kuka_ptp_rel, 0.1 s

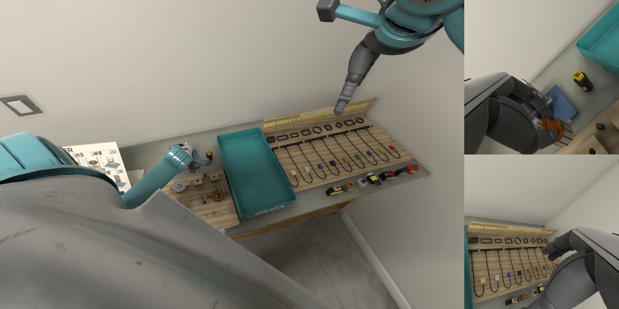R joints 90 5 -63 95 51 -112 73, 458 22 577, 0 0 -100, 100 0 0, 96, tips 15 -12 123, 21 106 124, 4 106 125. L joints -15 21 5 107 -9 -67 55, 340 424 147, 2 2 -100, -68 -74 -3, 11, tips 15 -33 124, 24 -59 125, 6 -60 125. Torso joints 592. Base. Camera 75 40 782, 51 33 -79, 55 -84 0

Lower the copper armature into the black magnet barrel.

R: PTP_REL {A1 0.01, A2 0.08, A3 0.06, A4 0.11, A5 0.05, A6 -0.05, A7 0.01}
L: PTP_REL {A1 1.29, A2 2.22, A3 1.74, A4 0.10, A5 3.03, A6 -1.71, A7 -1.33}
L: GRIP(0.0)
